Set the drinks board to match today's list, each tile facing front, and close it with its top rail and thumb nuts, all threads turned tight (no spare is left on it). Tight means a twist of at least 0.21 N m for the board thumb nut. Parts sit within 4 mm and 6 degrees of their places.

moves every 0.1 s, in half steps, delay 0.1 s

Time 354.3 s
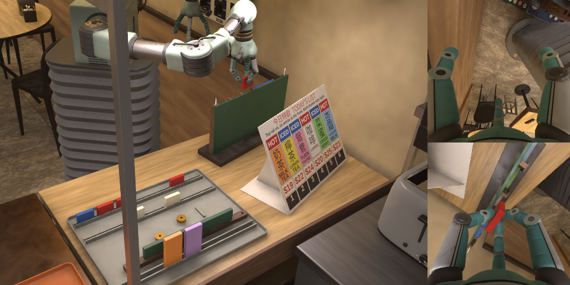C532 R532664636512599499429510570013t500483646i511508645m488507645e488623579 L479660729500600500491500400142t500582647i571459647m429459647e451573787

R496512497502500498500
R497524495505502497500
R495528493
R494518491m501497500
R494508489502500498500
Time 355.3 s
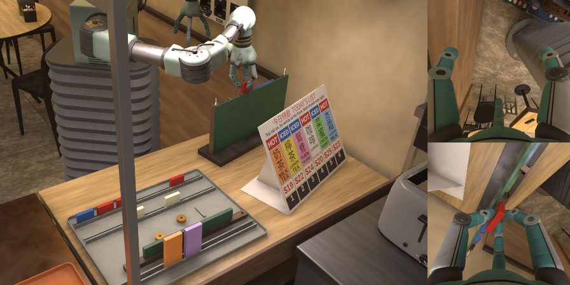C532 R532669634513599500430509571013t500483646i510508645m488507645e487627576 L479660729500600500491500400142t500582647i571459647m429459647e451573787

R504518501494500509500
hold
Ri498498498m502498498
hold
hold
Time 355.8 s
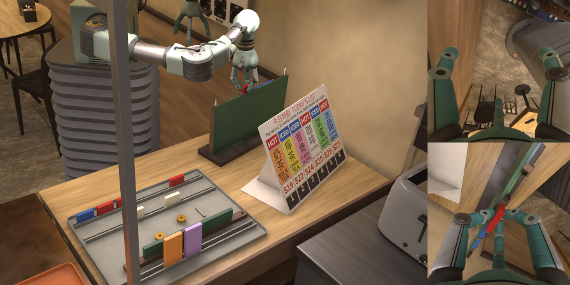C532 R533672635508600497429507571013t500483646i511508645m489508645e489627579 L479660729500600500491500400142t500582647i571459647m429459647e451573787

hold
Rt500504499i499498500m501498500
Rt500501500i500499500m500499500
Rt500499500i501500500m499500500
Rt500498500i502501500m498501500
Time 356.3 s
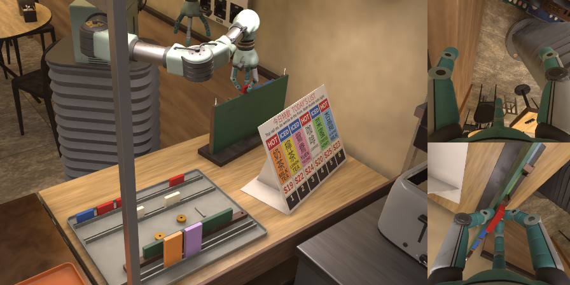C532 R533672634508600497430507571013t500483647i511508645m489508645e489627579 L479660729500600500491500400142t500582647i571459647m429459647e451573787

Rt500497500i503502500m497502500
hold
Rt500498499i503501500m497501500
Rt500498500i503501501m497501501
R496494499t500498500i504501501m496501501
R496472497i504501501m496501501
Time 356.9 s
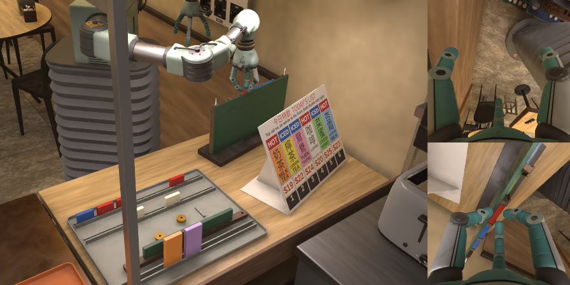C532 R533672634508600497430507571021t500479646i514510645m485510645e489627579 L479660729500600500491500400142t500582647i571459647m429459647e451573787

R489446492i504501501
R469428470t500499500m498501501
R441428443t500499500i502501501m498501501
R416442416500502502500e455476413
R399460396t500499500i502501500m498501500
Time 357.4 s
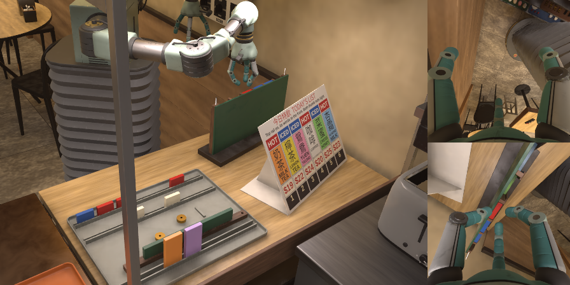C532 R530664632508600497430508571028t500477647i519511646m481511647e487622576 L479660729500600500491500400142t500582647i571459647m429459647e451573787

R390480389
R387492386500502502500t500499500
R387506386499504504500t500499500
R387516386t500498500i501500500m499500500
R386528388501506506500t500499500
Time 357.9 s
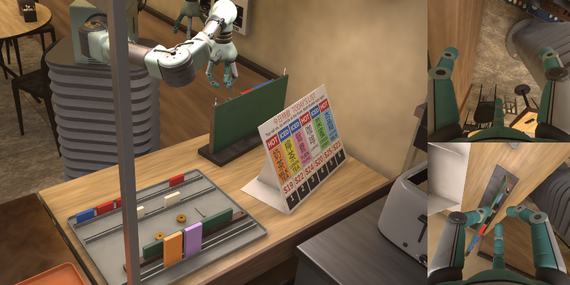C532 R510659612508600497431507572032t500476647i521512646m479512647e473621555 L479660729500600500491500400142t500582647i571459647m429459647e451573787

R388536390t500499500i501501500
R389544393501506506500m499501500
R393550393t500499500i501501500m499501500
R393554395499506506500
R395558396499506504500
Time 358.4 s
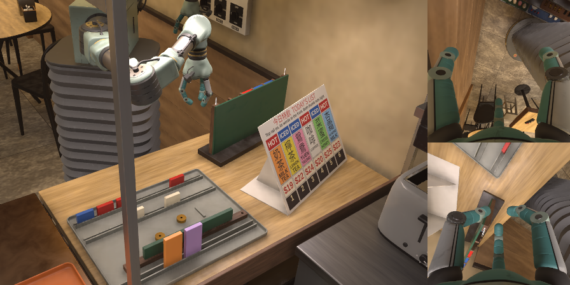C532 R489666591505600498433505574035t500475647i522513646m478513647e450627535 L479660729500600500491500400142t500582647i571459647m429459647e451573787

R395558398499506504500
R393558397499506504500
R393558397499506504500
R393558397499506506500
R395558396499506504500
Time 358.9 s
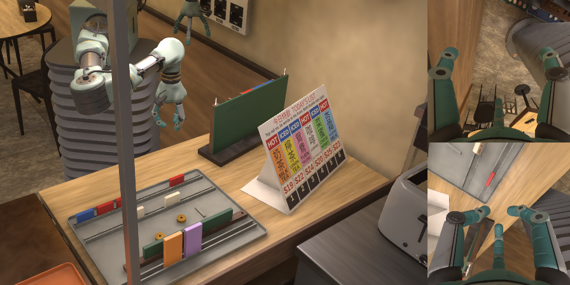C532 R471677573502600498435503576036t500474647i522513646m478513647e417628524 L479660728500600500491500400142t500582647i571459647m429459647e451573787

R395558398499506504500
R395556396499506504500
R395556398499506504500
R395556398e374454532
R395558398500504502500
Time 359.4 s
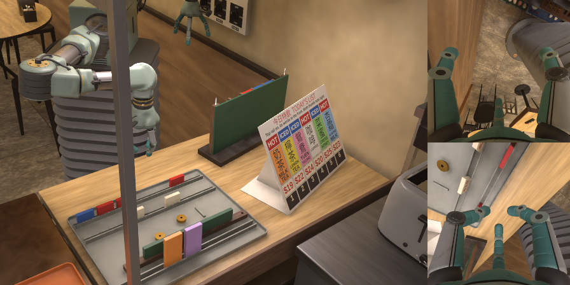C532 R449690551499600498439501579036t500474647i522513646m478513647e386619526 L479659728500600500491500400142t500582647i571459647m429459647e452573787

R395558398500504502500
R395558396500504502500
R393558395500504502500
R395558398498504502500e440488528
R398556402e451498524
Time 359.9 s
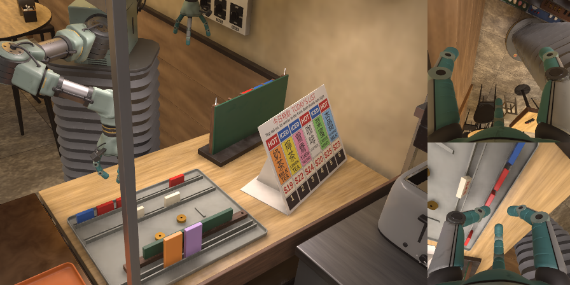C532 R429702532497600499441499580036t500474647i522513646m478513647e367612533 L479659728500600500491500400142t500582647i571459647m429459647e452573787

R405552410
R419544422
R438534440
R460520464
R477510482
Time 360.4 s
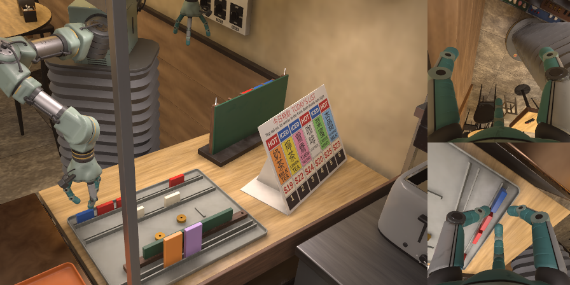C532 R412712515497600498442500581036t500474647i522513646m478513647e360612536 L479659728500600500491500400142t500582647i571459647m429459647e452573787

hold
hold
R498496502
hold
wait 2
R499498504
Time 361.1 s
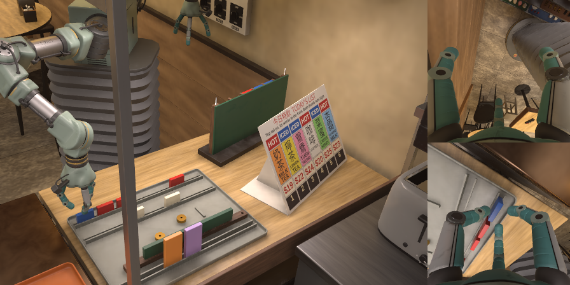C532 R409713512497600498442500581036t500474647i522513646m478513647e359612537 L479659728500600500491500400142t500582647i571459647m429459647e452573787

R501496506
hold
R499496504
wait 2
R498510502
R500522502500498500500
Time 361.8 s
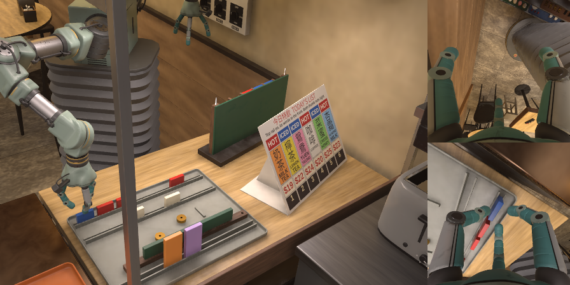C532 R409713513497600498442500581036t500474647i522513646m478513647e359612537 L479659728500600500491500400142t500582647i571459647m429459647e452573787

R500532502
R500536502
R500536502
R499532504
R499522504
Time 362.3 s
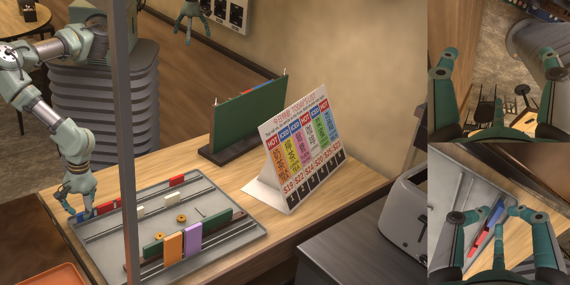C532 R410720513496600498441500581036t500474647i522513646m478513647e362615535 L479659728500600500491500400142t500582647i571459647m429459647e452573787

hold
R498502502
Rt500505500i497498500m504498500
Rt500512500i490494500m510494500
Rt500512500m510494500
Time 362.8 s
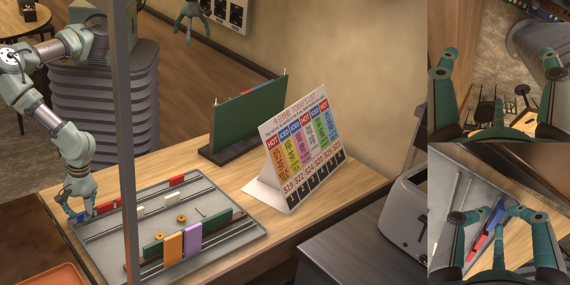C532 R410722513497600498441500581032t500476647i521513646m479512647e363616534 L479659728500600500491500400142t500582647i571459647m429459647e452573787

Rt500506500i492495500m505497500
Rt500501500
Rt500505498i498498498m504497498
Rt500507497i496497497m507495497
hold
